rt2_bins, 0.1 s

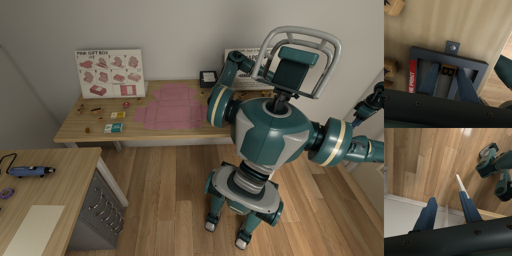R 341 -359 147, 1 0 -100, -86 50 0, 42. L 365 -20 33, 0 0 -100, -86 -50 0, 35. Base. Camera -581 16 801, 60 33 -72, 47 -88 -1

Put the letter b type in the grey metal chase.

0 128 128 128 128 128 128 157 128 128 129 128 128 128 162 128 128 128
